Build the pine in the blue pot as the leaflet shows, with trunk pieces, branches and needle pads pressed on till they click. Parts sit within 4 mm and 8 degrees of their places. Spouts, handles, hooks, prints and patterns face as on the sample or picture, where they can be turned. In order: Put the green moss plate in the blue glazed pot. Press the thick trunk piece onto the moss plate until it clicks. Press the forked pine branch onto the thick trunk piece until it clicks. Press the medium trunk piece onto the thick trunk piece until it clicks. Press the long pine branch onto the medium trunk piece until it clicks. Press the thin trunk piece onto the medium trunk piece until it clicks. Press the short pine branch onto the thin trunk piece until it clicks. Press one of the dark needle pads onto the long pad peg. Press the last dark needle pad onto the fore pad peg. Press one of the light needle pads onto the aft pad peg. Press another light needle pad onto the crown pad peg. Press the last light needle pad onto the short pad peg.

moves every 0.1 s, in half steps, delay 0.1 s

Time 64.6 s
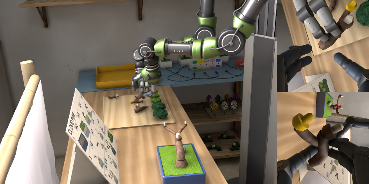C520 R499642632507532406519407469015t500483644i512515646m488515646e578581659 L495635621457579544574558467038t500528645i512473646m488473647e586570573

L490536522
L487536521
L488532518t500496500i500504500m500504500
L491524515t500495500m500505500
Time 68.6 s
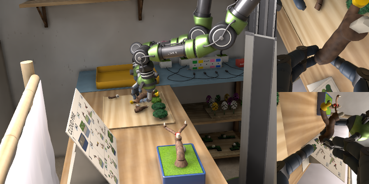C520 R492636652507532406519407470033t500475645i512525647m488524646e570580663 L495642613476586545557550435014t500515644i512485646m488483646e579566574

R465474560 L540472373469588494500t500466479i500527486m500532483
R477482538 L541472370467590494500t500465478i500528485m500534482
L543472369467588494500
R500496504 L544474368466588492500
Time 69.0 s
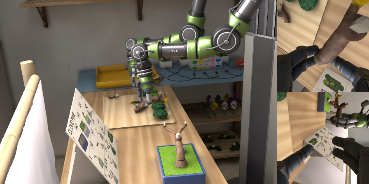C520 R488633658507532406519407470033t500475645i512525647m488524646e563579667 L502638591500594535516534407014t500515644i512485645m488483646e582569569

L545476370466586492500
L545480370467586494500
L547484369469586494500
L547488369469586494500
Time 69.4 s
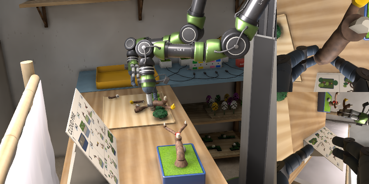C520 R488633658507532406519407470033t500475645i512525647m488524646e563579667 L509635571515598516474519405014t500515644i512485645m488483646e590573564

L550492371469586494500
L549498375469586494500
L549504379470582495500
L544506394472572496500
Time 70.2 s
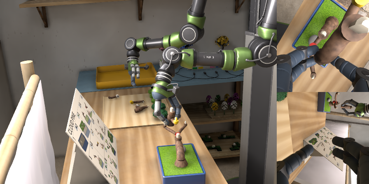C520 R488633658507532406519407469033t500475645i512525647m488524646e563579667 L521636537517595474415501448014t500515644i512485646m488483646e613580558

Lt500476488i500519491m500526487
hold
Lt500475488
hold
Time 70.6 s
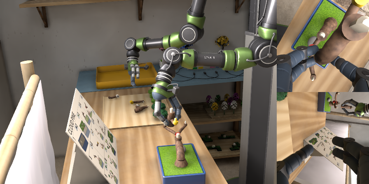C520 R488633658507532406519407469033t500475645i512525647m488524646e563579667 L521636537517595474414501448014t500515644i512485646m488483646e614580558

R504498498 L504500498
R506498498 L504502500
hold
R504498498
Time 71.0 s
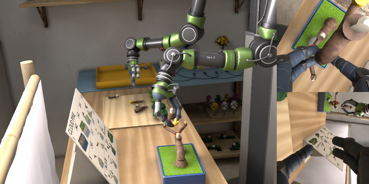C520 R489633658507532406519407469033t500475645i512525647m488524646e563579667 L522636537517595474415501448014t500516644i512485645m488483646e614580558

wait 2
L513500479504504500500
L525502461506506500500
L534506451508508499500
L531510454506508500500
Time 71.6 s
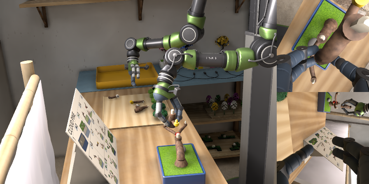C520 R488634658507532406519407470033t500475645i512525647m488524646e563579667 L524636534517596476413503450014t500516644i512485645m488483646e617581557

L522514469504506500500
L513520484
L506524493
L504526498
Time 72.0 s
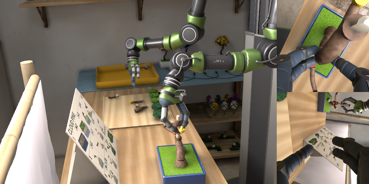C520 R489633658507532406519407469033t500475645i512525647m488524646e563579667 L527640529516596478412504453014t500516644i512485645m488483646e620581557

L502524499
L502520499
L502512499i500518492m500526487
hold
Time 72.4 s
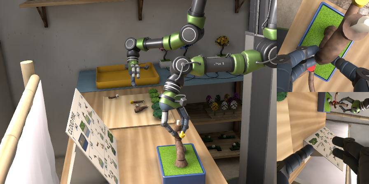C520 R489633658507532406519407469033t500475645i512525647m488524646e563579667 L527643529516596478412504453014t500516644i512485645m488483646e619581557

Lt500473487i500520492m500528486
Lt500470484i500523490m500531484
Lt500466480i500526487m500533481
L504504498t500465479i500527486m500534480
L506512500
L510520498500502500500i500527487
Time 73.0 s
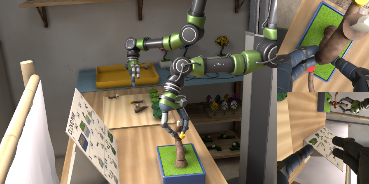C520 R489633658507532406519407470033t500475645i512525647m488524646e563579667 L527643529516596478412504453014t500515644i512485645m488484645e619581557

L513530499
L514538498
L516540497t500464476i500527486m500531485
L516540497
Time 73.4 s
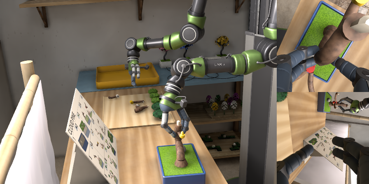C520 R489633658507532406519407470033t500475645i512525647m488524646e563579667 L527644529514596477411502454013t500515643i512485645m488483644e620581557

L516540497
L516538497
L514526498
L511514500
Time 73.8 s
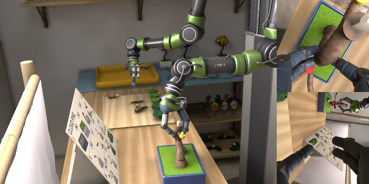C520 R489633658507532406519407470033t500475645i512525647m488524646e563579667 L527645528515596477411503454013t500514642i512485645m488483644e620581557

L507506501
L504498500
L504498500
hold
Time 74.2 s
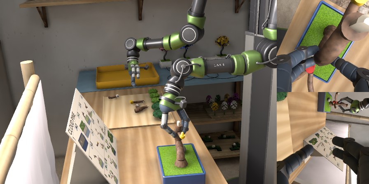C520 R488634658507532406519407469033t500475645i512525647m488524646e563579667 L527644528516596478411504454013t500514642i512485645m488482645e619581557

Lt500466479
hold
hold
L504496500
L503494501500500500500
hold
L503494501
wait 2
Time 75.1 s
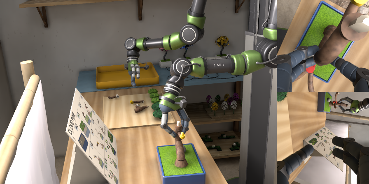C520 R489633658507532406519407469033t500475645i512525647m488524646e563579667 L527644528516596478411504454014t500515643i512485646m488482646e620581557

Lt500481491i500515494m500517494
L503496501t500499500i500501500m500501500
Lt500501500i500499500m500499500
Lt500502500i500498500m500497500
Lt500503499i500497499m500497499
R503498501503500501500t500502500i500497500m500498500 Lt500506500i500492500m500494500
R502498514513500501500t500506499i500495499m500496499 L501488502t500508501i500491500
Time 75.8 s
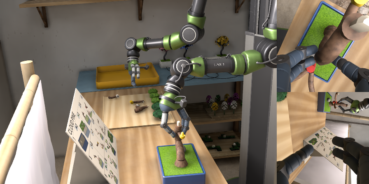C520 R489633658507532406519407469033t500475645i512525647m488524646e563579667 L527644529516596478411504454021t500519643i512482646m488480645e620581557

R502496530525500503500t500502500i500498500m500498500 L498474505t500506502m500496501
R501496549543498504500t500507498i500495499m500495499 L492452508t500504502i500497501
R501496560554498505500t500499501i500501501m500500501 L487434510500496500500
R503496568563498506500t500498501 L474414505501492497500m500499500
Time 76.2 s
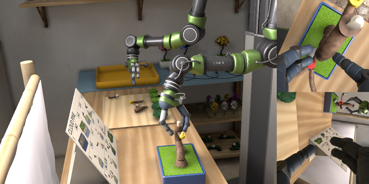C520 R488634665507552415521416451023t500480644i512520646m488520646e565580666 L525637530516596478412504453035t500526645i512474647m488475646e619581557

R502496571565498505500 L461398499501486497500
R501496574567498504500i500501500m500501500 L443386489502482495500
R501496574568498506500 L431380481502478495500
R501498574568498506500 L423380472503478492500
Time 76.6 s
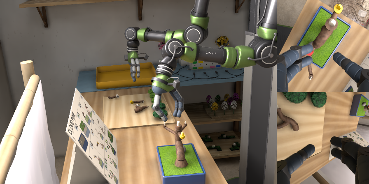C520 R488634677506577437524438426028t500477646i512522647m488522647e569580663 L518621529519596480416506447035t500527645i512474647m488474646e605579556

R502498571568498506500 L419382467503480492500
R504498570565500505500 L416382461503484492500
R502498566563500506500 L416384460501486493500
R503498558556498505500 L415386458501488493500
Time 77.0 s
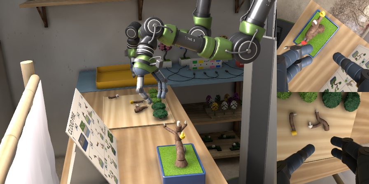C520 R488634690503596472526472408028t500477646i512522647m488522646e573581661 L504601524526595484423511438035t500527645i512474647m488474646e583570552

R502498547547498504500 L412388457501490493500
R502498530529498503500 L412388455501494493500
L411390453501498493500
L411392453501500493500
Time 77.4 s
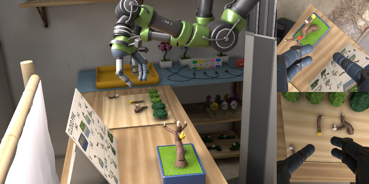C520 R488634698501600496527496404028t500477646i512522647m488522646e575581659 L489582516531594487427515434035t500527645i512474647m488474646e562554547

L414398456501500493500
L427410461501500493500
L443428468500502494500
L467454479
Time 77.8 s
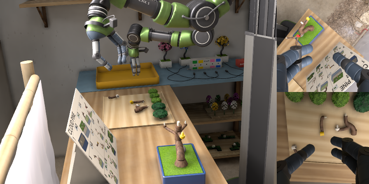C520 R488634699501600497527497404028t500477646i512522647m488522646e576581659 L474565509536592488428519434035t500527645i512474647m488474646e547534542

hold
hold
L502498499501500502500
hold
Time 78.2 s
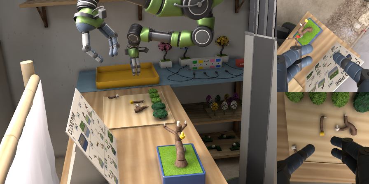C520 R488634699501600497527497404028t500477646i512522647m488522646e576581659 L471561507537592487427520434035t500527645i512474647m488474646e545530542

hold
hold
L504498500
hold
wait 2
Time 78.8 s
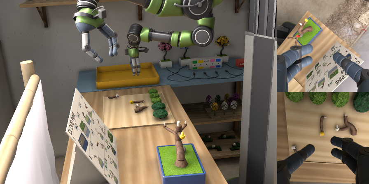C520 R488634699501600497527497404028t500477646i512522647m488522646e576581659 L471561507537592487427520434035t500527645i512474647m488474646e545530542

R502500499 L504500498
R502506499e496508502 L504506498e497502499
R502520499e496522502 L504520498e497516499
R502536499e496538502 L504536498e497532499
R502552499e498548501 L504552498e497544499
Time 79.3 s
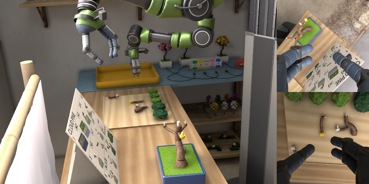C520 R488639699501600497527497404028t500477646i512522647m488522646e575584659 L471566507537592487427520434035t500527645i512474647m488474646e545533542

R502560499e498552501 L504562498e500550500
R502558499e498552501 L504560500e500550500
R504554500e498552501 L504554500e497548499
R504548500e498552501 L504548500e497546499
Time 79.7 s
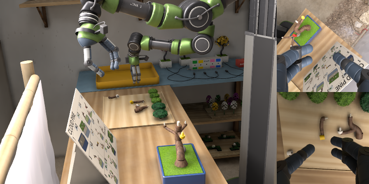C520 R488648699501600497527497404028t500477646i512522647m488522646e575593659 L471575507537592487427520434035t500527645i512474647m488474646e546542542

R504550500e498552501 L504550500e497546499
R502548499e496552502 L504548498e497546499
R502550499e496552502 L504550498e497546499
R502548499e496552502 L504550498e497546499
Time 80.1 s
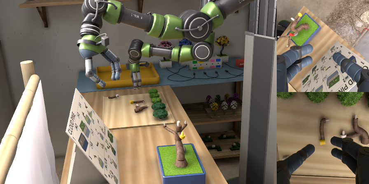C520 R488657699501600497527497404028t500477646i512522647m488522646e575602659 L471584507537592487427520434035t500527645i512474647m488474646e546551542

R502548499e498552501 L504548498e497546499
R502540499e498552501 L504540498e496544500
R502526499e498542501 L504526500e495532498
hold
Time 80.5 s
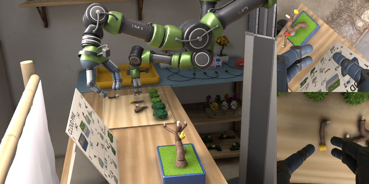C520 R488664699501600497527497404028t500477646i512522647m488522646e575610659 L471591507537592487427520434035t500527645i512474647m488474646e545560542

hold
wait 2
L504500498
hold
R502506499
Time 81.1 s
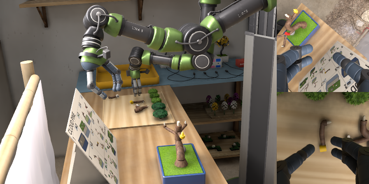C520 R488665699501600497527497404028t500477646i512522647m488522646e575611659 L471592507537592487427520434035t500527645i512474647m488474646e545560542

R502518499
R502530499
R500542500502502499500
R500544500
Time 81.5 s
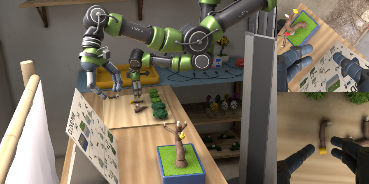C520 R488669699501600497527497404028t500477646i512522647m488522646e575611659 L471592507537592487427520434035t500527645i512474647m488474646e545560542

R500542500
R502534499500500500500t500505500i500495500m500495500
R504528498
R504518498t500506500i500495500
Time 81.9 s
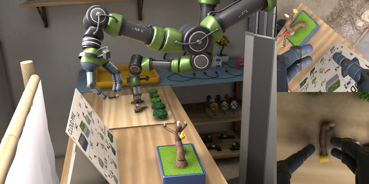C520 R487676699501600498527497404022t500480646i512519647m488519647e574611660 L471592507537592487427520434035t500527645i512474647m488474646e545560542

R504510498t500506500i500494500m500495500
Rt500505500i500495500m500495500
Rt500506500i500495500m500495500
Rt500506500i500494500m500495500
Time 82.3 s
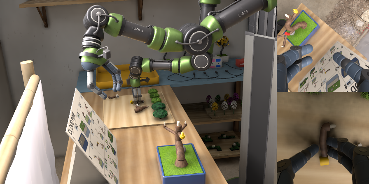C520 R487677699501600498527498404011t500486646i512514647m488514647e574611660 L471592507537592487427520434035t500527645i512474647m488474646e545560542

Rt500505500i500494500m500495500
Rt500502499i500498499m500499499
Rt500507497i500495497m500495498
R504498498t500512494i500491495m500492496
R504488498t500515493i500488495m500489496
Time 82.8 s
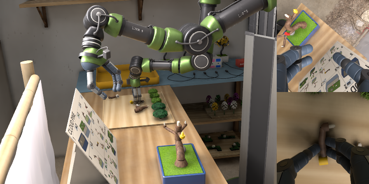C520 R487677699501600498527498404007t500488646i512511647m488512646e574611660 L471592507537592487427520434035t500527645i512474647m488474646e545560542

R504472498m500489495
R502452499
R502438499
R502432499
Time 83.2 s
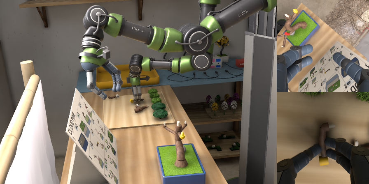C520 R487672699501600498527497404006t500489645i512511646m488512646e575611659 L471592507537592487427520434035t500527645i512474647m488474646e545560542

R502444499
R502466499
hold
hold
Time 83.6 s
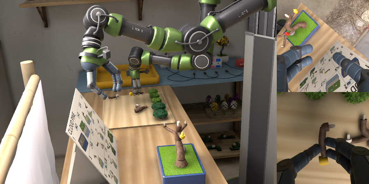C520 R487664699501600498527497404006t500489645i512511646m488511646e575611659 L471592507537592487427520434035t500527645i512474647m488474646e545560542

hold
R497494473495500504500 L519498479502494499500
R493490442488502507500 L538496456505486496500
R488484405481502510500 L563494428508478494500
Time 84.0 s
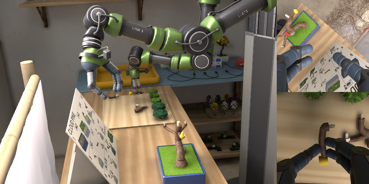C520 R487663695500600495526495404006t500489645i512511646m488511646e575611659 L473591505538592489429521432035t500527645i512474647m488474646e546561540

R486480380475504513500 L579494408510472493500
R491474365471508514500 L589494397510468493500
R497468358469510515500 L591494392512466493500
R502464356469512513500 L593492391512466493500
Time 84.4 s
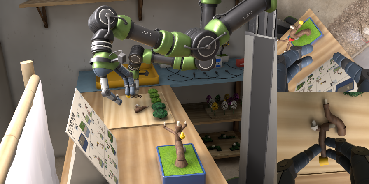C520 R484659673491598480523483404006t500489645i512511646m488511646e579611658 L487591489542591502443528422035t500527645i512474647m488474646e550563529

R505460357470514511500 L593492391512466493500
R511458356470516511500 L594492393512468493500
R516456357469518509500 L594492393511468491500
R520454357469520509500 L596492394511468491500
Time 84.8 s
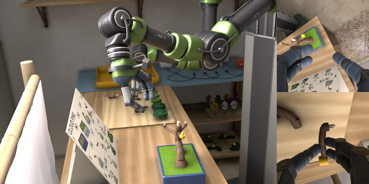C520 R485652648482592465517468407006t500489645i512511646m488511646e583611658 L502590470544588517461536415035t500527645i512474647m488474646e556562516

R523452358469522509500 L596492394511466491500
R527452358469522509500 L599492395512466493500
R528450360469524509500 L598490398510466493500
R532450360470524506500 L598490402510468493500
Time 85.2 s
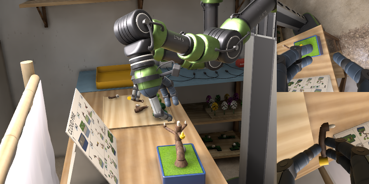C520 R490643620471583452505451413006t500489645i512511646m488511646e586611659 L521588450543584534483545412035t500527645i512474647m488474646e562558503

R535448362470524506500 L596490408510470493500
R536448363470526506500 L584490421508474494500
R538448363471526508500 L569492438507478495500
R540450364471528508500 L544494464503486497500
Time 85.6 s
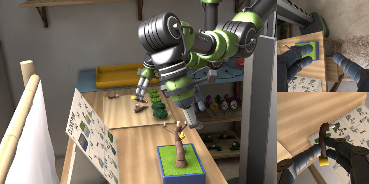C520 R495635599461574445496439421006t500489645i512511646m488511646e585611660 L533587438540580544497550413035t500527645i512474647m488474646e569550492

R542450363471528508500 L522496486
R543450365469530509500 L506496500
R545450364469530509500
R547452363469530509500
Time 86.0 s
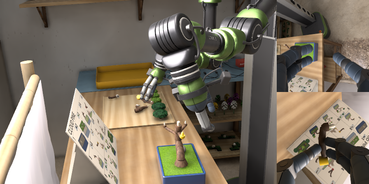C520 R502627576447562442486427433006t500489645i512511646m488511646e581611658 L536587436539580546500550413035t500527645i512474647m488474646e570549490

R548452362471532508500 L502498504500500500500
R550454362472532510500
R553456363470532511500
R553460363469534513500
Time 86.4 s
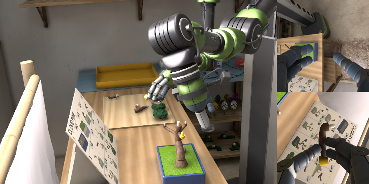C520 R511618548431547445479415452006t500489645i512511646m488511646e576611646 L536587436539580546500550413035t500527645i512474647m488474646e570549490

R555464364469534513500 L502496504
R555470364468536516500
R557478363468536518500
R557492363465536521500
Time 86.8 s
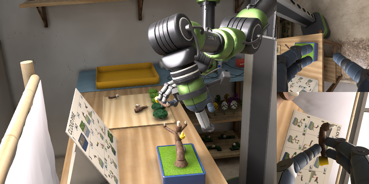C520 R520613525416530455480406474006t500489645i512511646m488511646e576607629 L536587436539580546500550413035t500527645i512474647m488474646e570549490

R554510366463536526500
R548536382460532530500
R541558400461526532500
R530572431467518529500
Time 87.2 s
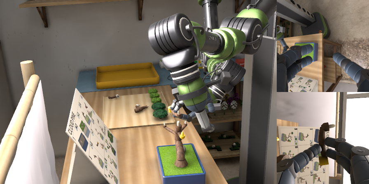C520 R527619504405506469495400498006t500489645i512511646m488511646e580598610 L536587436539580546500550413035t500527645i512474647m488474646e570549490

R516574456473510524500
R507552482485504515500
R500528496
hold
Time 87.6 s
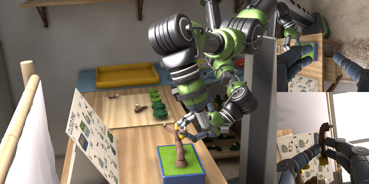C520 R529627500404494472504400507006t500489645i512511646m488511646e582593602 L536587436539580546500550413035t500527645i512474647m488474646e570549490

hold
hold
hold
hold
R500498504 L502498506
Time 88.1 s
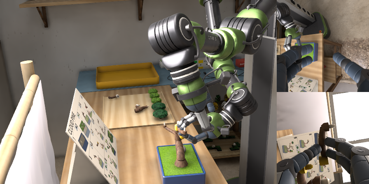C520 R529627500404494471504400507006t500489645i512511646m488511646e582593602 L536587436539580546500550413035t500527645i512474647m488474646e570549490

R499498507 L501496508
hold
hold
hold
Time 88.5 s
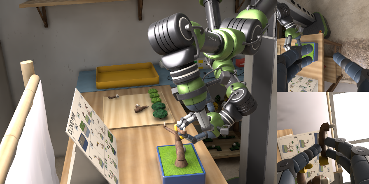C520 R528627501404495471504400507006t500489645i512511646m488511646e582593602 L536587436539580546500550413035t500527645i512474647m488474646e570549491

hold
R512498502499500503500
R522500501498500505500
R529506501
R524512501498500505500
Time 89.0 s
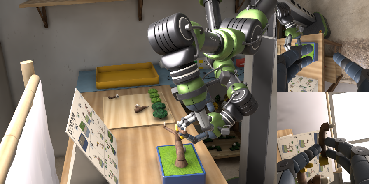C520 R531627500404492472506400508006t500489645i512511646m488511646e583593602 L536587436539580546500550413035t500527645i512474647m488474646e570549491

R514518503499500503500
R505522502
R503520503
R501518502t500512495i500488495m500488495
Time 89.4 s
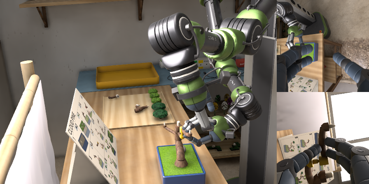C520 R533631500405491472507401508006t500489645i512511646m488512646e584591600 L536587436539580546500550413035t500527645i512474647m488474646e570549491

R502512504
hold
hold
hold
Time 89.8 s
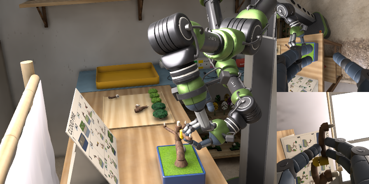C520 R533633500405491472507401508005t500489645i512511646m488512646e584591599 L536587436539580546500550413035t500527645i512474647m488474646e570549491

R502500504500496500500
R502500504500492500500
hold
hold
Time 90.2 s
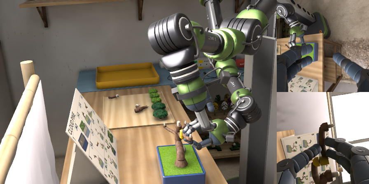C520 R533633500405491469507401508005t500489645i512511646m488512646e583592601 L536587436539580546500550413035t500527645i512474647m488474646e570549491

hold
hold
Rt500506498i500494498m500494498
R502500504t500499500i500499500m500499500
Rt500498500i500502500m500501500
